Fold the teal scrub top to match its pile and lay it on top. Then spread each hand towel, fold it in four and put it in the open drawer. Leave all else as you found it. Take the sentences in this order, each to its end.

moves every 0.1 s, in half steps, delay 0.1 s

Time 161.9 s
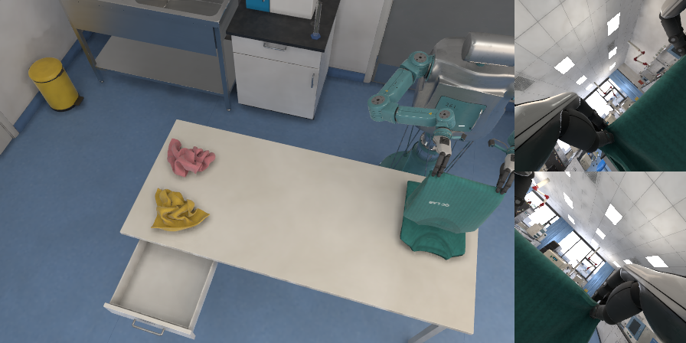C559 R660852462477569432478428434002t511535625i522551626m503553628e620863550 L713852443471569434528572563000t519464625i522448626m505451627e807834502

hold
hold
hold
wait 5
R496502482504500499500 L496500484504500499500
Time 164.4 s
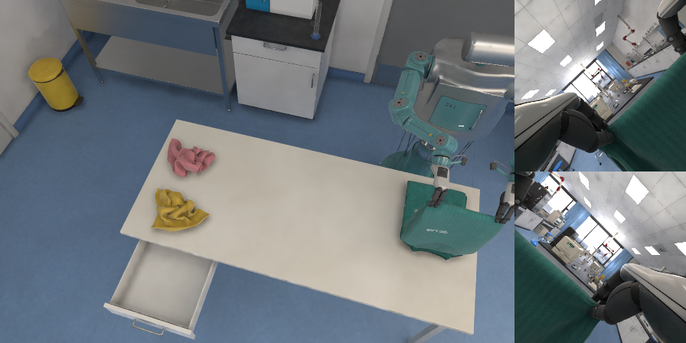C559 R651855429485586451476449418002t512535625i522551626m503553628e643852537 L705855413481586452532551580000t519465625i522448626m505451627e780834498

hold
R500498500
hold
hold
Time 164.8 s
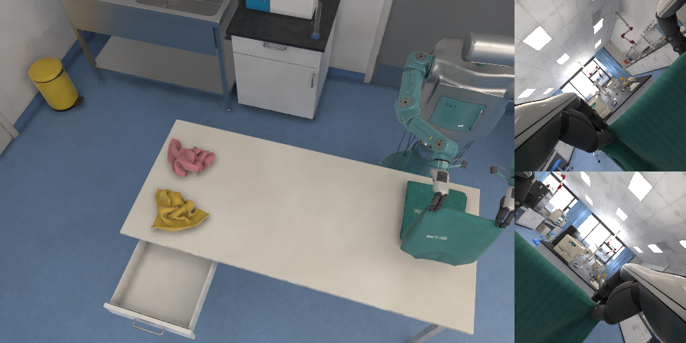C559 R651855427486587452475450417002t512535625i522551626m503553628e645851537 L705855411481586453532550580000t519465625i522448626m505451627e779834498

hold
hold
hold
hold
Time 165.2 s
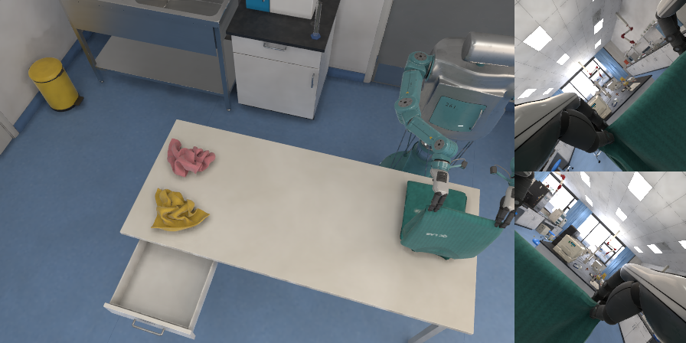C559 R651855427486587452475450417002t512535625i522551626m503553628e645851537 L705855411481586453532551580000t519465625i522448626m505451627e779834498

hold
hold
hold
hold
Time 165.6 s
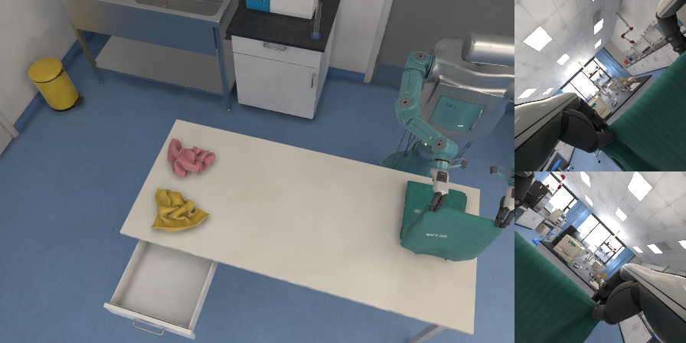C559 R651855427486587452475450417002t512535625i522551626m503553628e644851537 L705855411481586453532551580000t519465625i522448626m505451627e779834498

hold
hold
hold
hold
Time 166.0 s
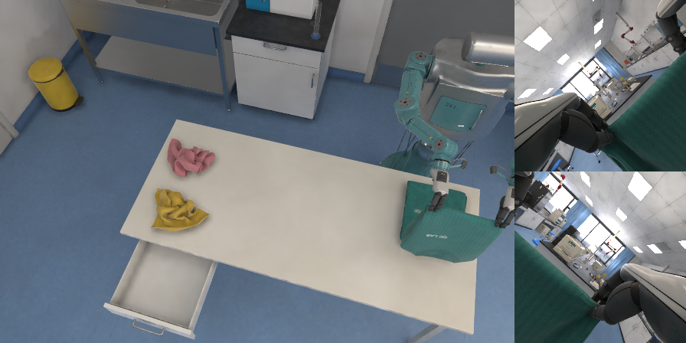C559 R651855427486587452475450417002t512535625i522551626m503553628e644851537 L705855411481586453532551580000t519465625i522448626m505451627e779834498

hold
hold
hold
R501516494 L501518494e495504497
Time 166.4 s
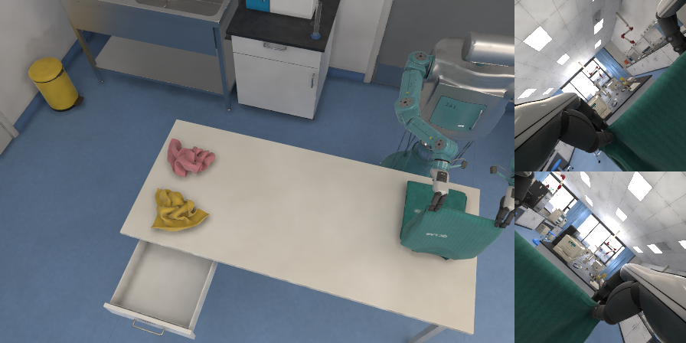C559 R651855427486587452475450417002t512535625i522551626m503553628e644851537 L705855411481586453532551580000t519465625i522448626m505451627e779834498

R499534488499500502500 L499536488e495512497
R499544488497500503500 L501544487498498500500e496518493
R498542492496500501500 L500540492496500501500e505518495
R499538496 L501538496496500501500
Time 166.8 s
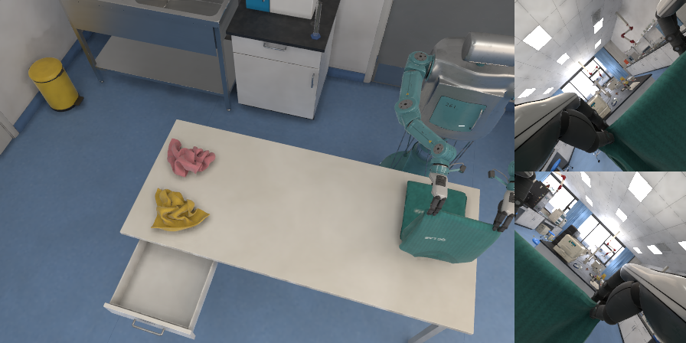C559 R651862425485586451476448418002t512535625i522551626m503553628e644855536 L705862409481586452531551580000t519465625i522448626m505451627e779837497

R502536500496500501500e488520503 L502536500497500503500
R503534503 L503534503
R502532508496500501500 L504532507498500500500
R506530515 L506530515496500501500
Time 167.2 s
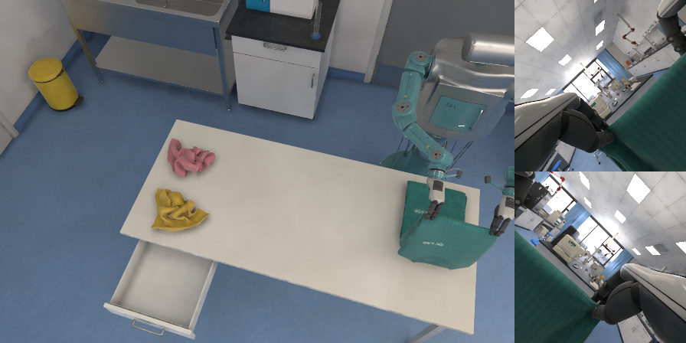C559 R651870425485584449476446419002t512535625i522551626m503553628e641860538 L705870409480585450531553579000t519465625i522448626m505451627e781841496

R505530521498500500500 L507528521
R506528525498500500500 L508528525498500500500
R506528525496500501500 L506526525496500501500
R508528527496500501500 L506528527
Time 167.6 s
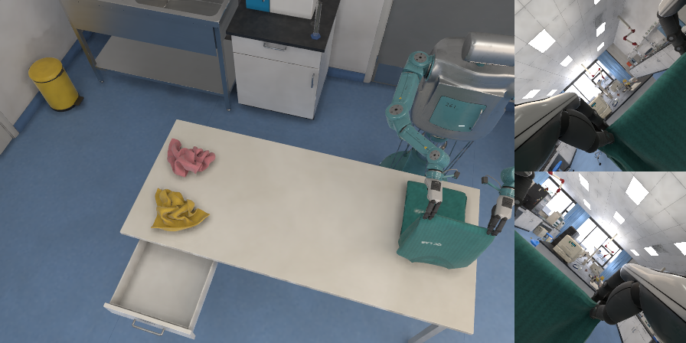C559 R652875429484583447476445420002t512535625i522551626m503553628e637865540 L706875413480583449530555578000t519465625i522448626m505451627e785843495

R508526527496500501500 L509528529497500503500
R509526531496500501500 L511526530497500503500e529510501
R510528533496500501500 L510526533496500501500
R510526535496500501500 L510528535496500501500
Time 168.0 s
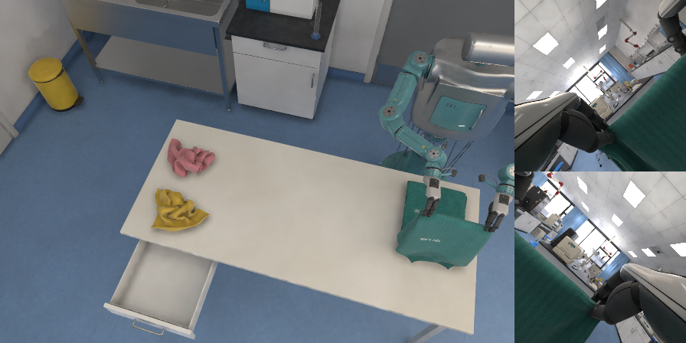C559 R654881435484581444477442422002t512535625i522551626m503553628e631873544 L708881419478581446529558576000t519465625i522448626m505451627e792847495

R510526537496500501500e476522522 L510528537496500501500
R511528539496500501500e478522521 L511528539496500501500
R511530539496500501500e480524521 L511530539496500501500
R511534540497500503500 L511532540497500503500
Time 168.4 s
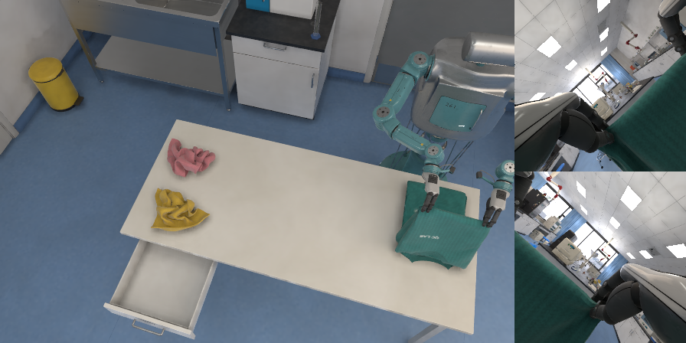C559 R656886442483579442477439424002t512535625i522551626m503553628e627876548 L710886426478579443529561574000t519465625i522448626m505451627e796850496

R514534542497500503500 L511534540497500503500
R512534542496500501500 L514536542496500501500
R512538544 L515538546e519518504
R513540546498500500500 L515540548498500500500e517520504
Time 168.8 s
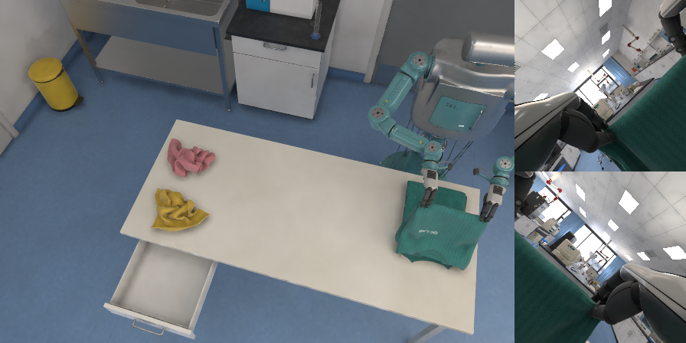C559 R659893451482577439478437426002t512535625i522551626m503553628e624883553 L713893435477577441528563572000t519464625i522448626m505451627e801855496

R515540548496500501500 L513540548496500501500e513524503
R513540548496500501500 L513542546496500501500e511528504
R513542548496500501500 L513542546496500501500e511526504
R513540546 L513538546e509526504
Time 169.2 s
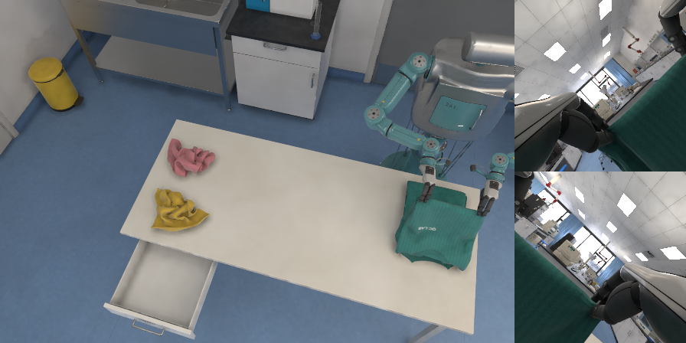C559 R662903462482576437479435427002t512535625i522551626m503553628e621891560 L716903446476576439527565570000t519464625i522448626m505451627e804861497

R514538544496500501500 L515538546496500501500e507528504
R514536544 L514538544e507528504
R514538544499500502500 L512538542498500500500e507526504
R512538542498502500500 L512536542498500500500e505526505
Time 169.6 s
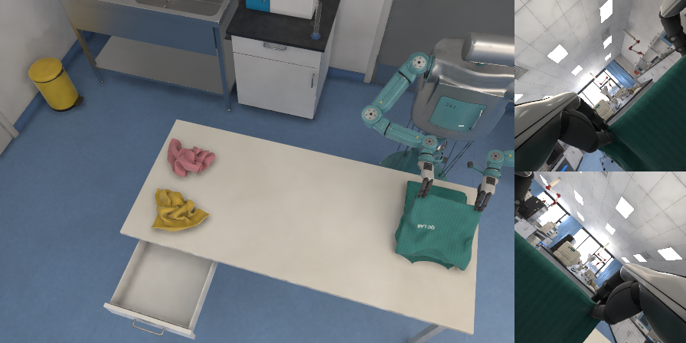C559 R664910470482574435479433429002t512535625i522551626m503553628e620895564 L718910454476574437527567569000t519464625i522448626m505451627e806865498

R511536540496502501500 L512536542496500501500e503528505
R511536540 L514538542e501530506
R511536540499500502500 L511536540499500502500e499528504
R511534540498500500500 L511534540497500503500e499528504
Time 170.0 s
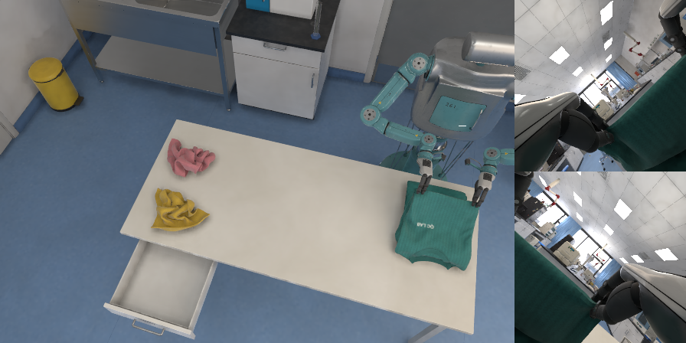C559 R667917479481573434479431430002t512535625i522551626m503553628e620900569 L721917463475573436527569568000t519464625i522448626m505451627e806871499

R514534542496500501500 L511534540
R511534540 L511536540498500500500
R510534537498500500500e501514520 L510532537498500500500
R507520523498500500500 L507520523
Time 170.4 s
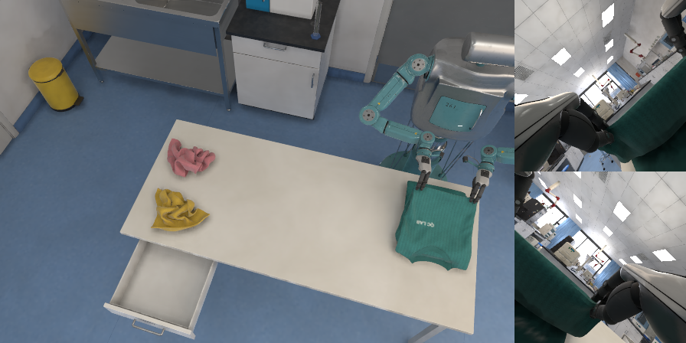C559 R670925488480571433480430432002t512535625i522551626m503553628e620905574 L723925472474571435526570567000t519464625i522448626m505451627e806878500

hold
L500502502
hold
hold
hold
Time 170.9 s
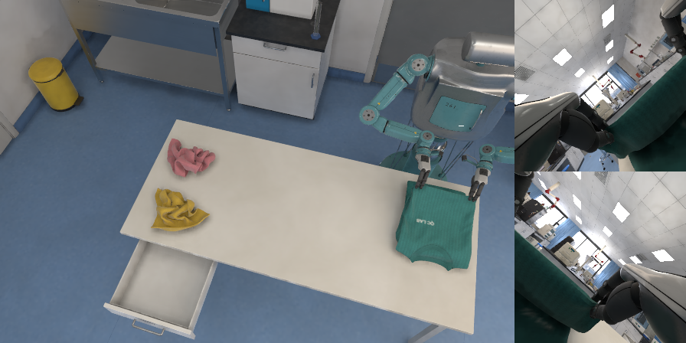C559 R670927490480571432480429432002t512535625i522551626m503553628e621906576 L724927475474571434526571566000t519464625i522448626m505451627e806880501

R502506510 L502506510
R505512521 L506512519
R508516527 L508514525
R508514525 L508512525
R507514523 L508516525
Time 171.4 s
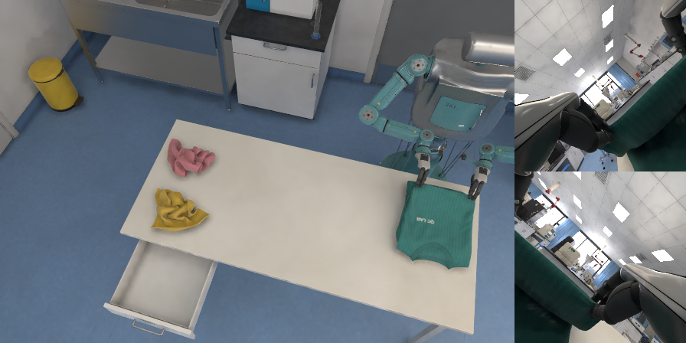C559 R672930495480571432480429432002t512535625i522551626m503553628e621908579 L726929479474571434526570566000t519464625i522448626m505451627e806883502

R507516523 L507516523
R507516523 L507516523e505522511
R507516521 L507516521e507526515
R507516521 L507516521e507526515
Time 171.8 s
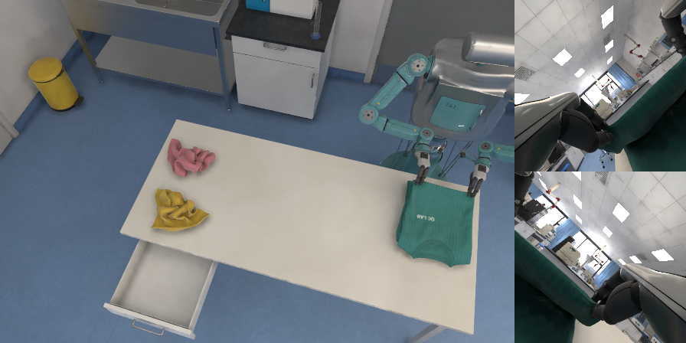C559 R673933499480571432480429432002t512535625i522551626m503553628e622910581 L727933483474571435526570566000t519464625i522448626m505451627e807887504

R507518521 L507516521e507524515
R506518519 L506516519e507524515
R504518519 L506518519e506524515
R504516519 L506518519
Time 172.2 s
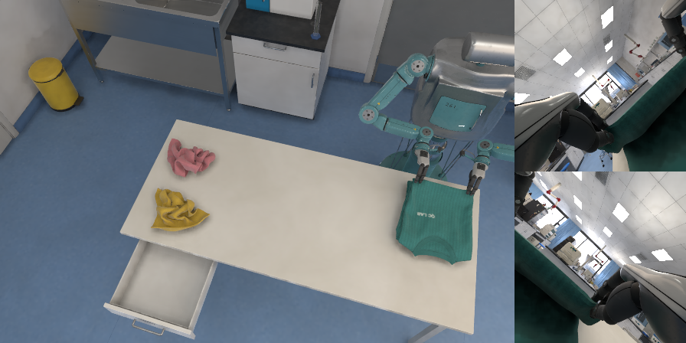C559 R674936503480571432480429432002t512535625i522551626m503553628e622912583 L728936487474571434526570566000t519464625i522448626m505451627e808891507

R506518519 L506518519
R506520517 L504520518
R506518517 L504520518e504520516
R504518516 L504518518e506522519
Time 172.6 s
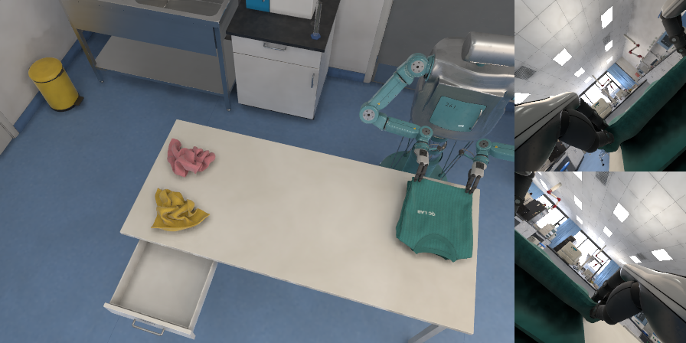C559 R675940507480571432480429432002t512535625i522551626m503553628e623914585 L729940491474571434526571566000t519464625i522448626m505451627e809895509

R504520518 L506518517e506522519
R506520515 L506520515
R505520513 L505520513
R502512510 L502512508
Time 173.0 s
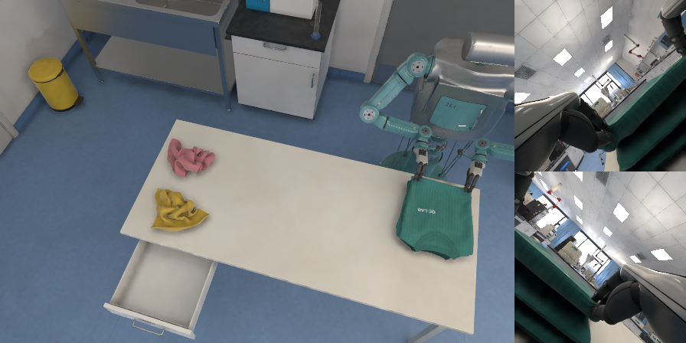C559 R677944510480571432480429432002t512535625i522551626m503553628e624915588 L731944495474571434526571566000t519464625i522448626m505451627e810900513

R501504504e497498497
hold
L500500500
hold
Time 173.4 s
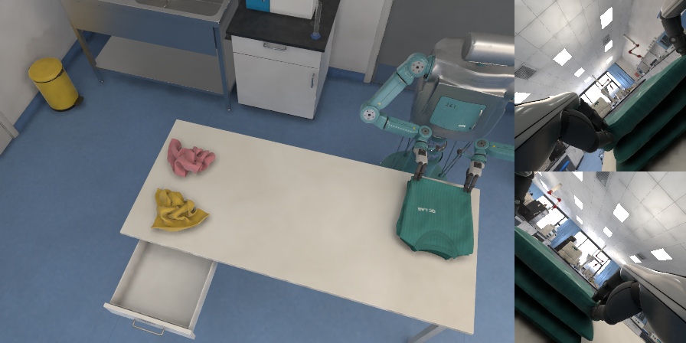C559 R677945511480571432480429432002t512535625i522551626m503553628e624915588 L731945495474571434526571566000t519464625i522448626m505451627e810900513

hold
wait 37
R500504502 L500504502
R500508502 L500508502
R500510502 L500510502
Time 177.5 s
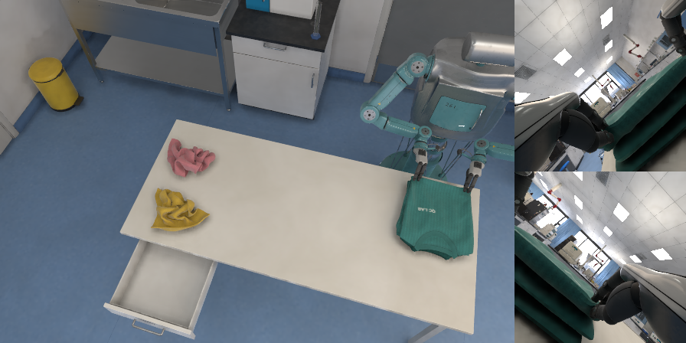C559 R677946511480571432480429432002t512535625i522551626m503553628e624915588 L731946496474571434526571566000t519464625i522448626m505451627e810901513

R500510502 L500510502
R500508502 L500510502
R500508502 L500510502
hold
